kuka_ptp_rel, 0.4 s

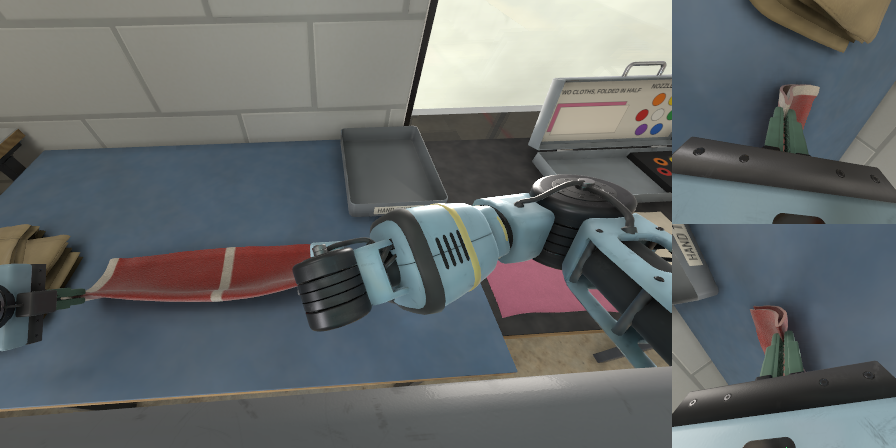R joints 98 15 -94 123 43 -99 15, 407 -5 878, 50 2 -87, -87 -1 -50, 4. L joints 13 112 -24 131 42 -32 -15, 401 438 876, 50 1 -87, 87 3 50, 4. Torso joints 425. Base. Head -4 52. Camera 179 -5 1327, 62 -4 -79, -7 -100 0

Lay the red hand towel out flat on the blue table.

R: PTP_REL {A1 -3.20, A2 -2.38, A3 -5.72, A4 3.99, A5 -7.77, A6 -4.27, A7 6.48}
R: GRIP(2.1)
L: PTP_REL {A1 11.25, A2 -3.74, A3 -18.50, A4 4.29, A5 -20.58, A6 -1.62, A7 11.33}
L: GRIP(2.4)
